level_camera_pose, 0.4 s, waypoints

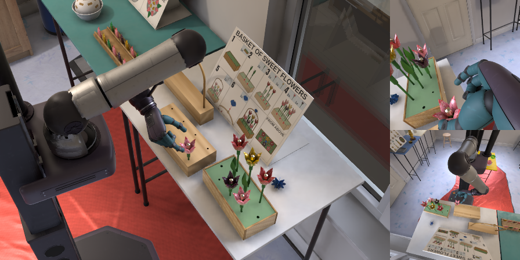R -44 1302 1004, 76 64 -6, -8 0 -100, 44, tips 15 6 124, 15 87 126, 6 44 74, -10 40 66, -21 39 59. Base. Camera 2284, 0 78 62, 100 0 0
R489826501576564494492500400044t500500500i500500500m500500500r500500500l500500500 B500500500

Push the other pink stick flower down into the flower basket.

R487826503576564493491500400044t500500501m500500499l500500499
